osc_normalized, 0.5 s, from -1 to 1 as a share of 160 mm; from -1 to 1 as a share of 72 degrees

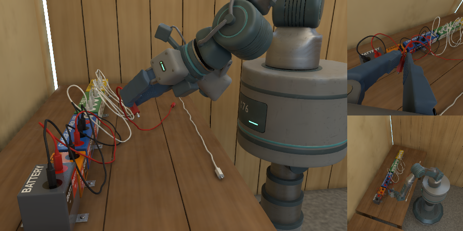R 557 183 987, 61 -57 -54, -76 -60 -23, 11. Base. Camera 670 762 1160, -31 -89 -34, -95 33 0

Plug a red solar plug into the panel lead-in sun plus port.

[0.655, -0.220, -0.137, -0.280, -0.274, 0.327, 1.00, 0.000, 0.000, 0.000]
